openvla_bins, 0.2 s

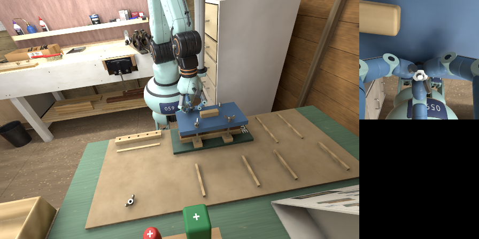R 48 -39 695, 10 80 59, -96 -7 26, 11, tips 0 -13 131, 13 7 132, -10 7 131. Base. Camera 522, -11 -79 -61

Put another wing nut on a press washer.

128 128 128 129 132 131 0 128 128 128 128 128 128 128 128 128 128 128 128
